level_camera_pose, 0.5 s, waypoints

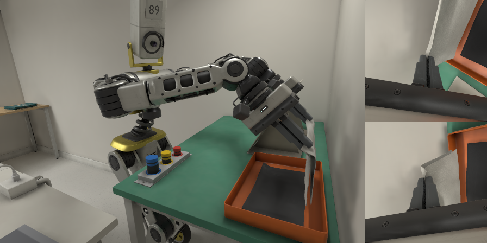R 240 170 401, 61 71 -37, -60 71 37, 2. L 354 171 590, 60 71 -36, -61 70 37, 2. Base. Camera 366, -2 25 97, 100 7 0
R560543350561571463440571537002 L589543398560571464439570537002 B500500500

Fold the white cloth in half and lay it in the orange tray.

R560546350560572464439570537005 L588546398560572464439570537001
